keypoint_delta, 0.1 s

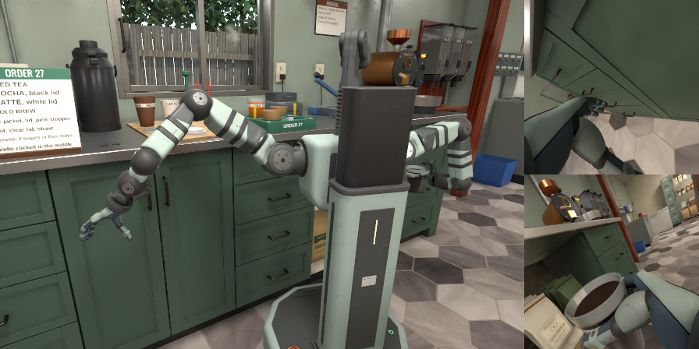R 743 445 1415, -58 23 78, 81 0 59, 77, tips 12 -8 104, 17 84 106, 3 78 106, -11 78 103. L -430 441 778, 0 100 1, 99 1 -12, 81, tips 13 22 97, 18 -100 98, 3 -101 99, -11 -101 95. Base. Camera 1131, 0 30 95, 100 -1 0

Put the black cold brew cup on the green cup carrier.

R500497499513499509489499491t504531503i500482503m500494499r500500500 L500498500t500500500i500500500m500500500r500501501 B500500500
